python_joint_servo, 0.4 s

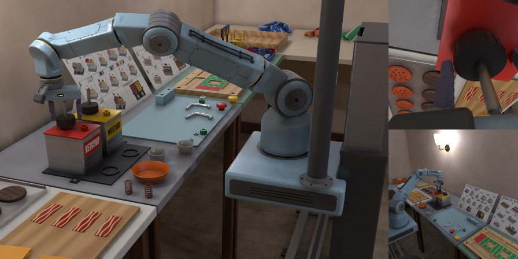R joints -33 58 -29 54 -1 88 48, 686 250 157, 0 0 -100, -90 -43 0, 63. Torso joints 512. Base. Camera -178 1432 688, 32 -87 -38, -94 -34 -1
arm.servo_j([-0.579, 1.004, -0.502, 0.935, -0.016, 1.538, 0.835])
arm.gripper.move(0.063)
torso.move(0.512)
base.move(0.000, 0.000, 0.000)

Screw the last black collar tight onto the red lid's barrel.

arm.servo_j([-0.543, 0.930, -0.289, 1.035, -0.164, 1.428, 0.070])
torso.move(0.513)
